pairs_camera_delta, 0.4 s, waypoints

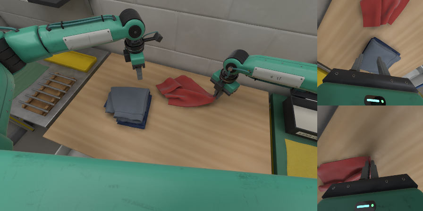R 284 -48 728, -1 54 84, 59 68 -43, 5. L -85 -143 647, 0 54 84, 23 82 -52, 44. Base. Head 5 57. Camera 1438, 0 -54 -84

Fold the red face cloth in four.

R: position x=+21 y=+5 z=-1 rotation rx=-0.1 ry=+1.2 rz=+1.5 grip=-5 | L: position x=+80 y=+28 z=+9 rotation rx=-0.2 ry=+7.2 rz=+10.8 | base forward=+0 left=+0 turn_left=+0.0
